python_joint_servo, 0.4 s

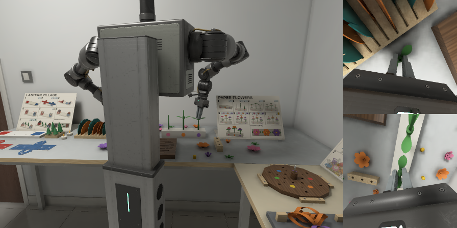R joints 91 17 -120 88 -55 12 32, 518 -125 138, -13 15 -98, 76 65 0, 13. L joints 56 60 -118 127 -29 -48 98, 277 314 20, 18 -11 -98, -52 -85 0, 14. Torso joints 854. Base. Camera -741 -369 474, 92 32 -24, 32 -95 -1
right.servo_j([1.593, 0.292, -2.093, 1.529, -0.952, 0.217, 0.553])
right.gripper.move(0.013)
left.servo_j([0.983, 1.055, -2.057, 2.215, -0.512, -0.836, 1.712])
left.gripper.move(0.014)
torso.move(0.854)
base.move(0.000, 0.000, 0.000)

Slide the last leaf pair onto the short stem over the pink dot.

right.servo_j([1.559, 0.271, -2.138, 1.487, -0.898, 0.207, 0.541])
right.gripper.move(0.009)
left.servo_j([0.985, 1.056, -2.057, 2.218, -0.516, -0.837, 1.715])
left.gripper.move(0.008)
torso.move(0.853)
